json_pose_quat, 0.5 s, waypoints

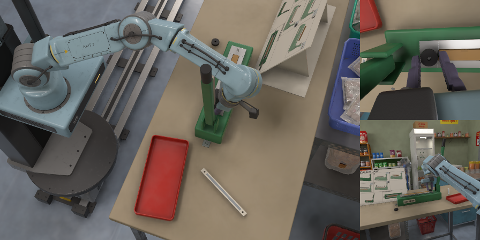R 665 57 94, -33 -6 -94, -17 99 0, 30. Base. Camera 823 -599 1329, -18 42 -89, 94 34 -3
{"arm": {"position": [0.665, 0.057, 0.094], "rotation": [0.172, 0.083, -0.982, 0.015], "gripper": 0.030}, "base": [0.000, 0.000, 0.000]}

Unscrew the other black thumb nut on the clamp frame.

{"arm": {"position": [0.673, 0.068, 0.094], "rotation": [0.143, 0.529, -0.831, 0.093], "gripper": 0.021}}
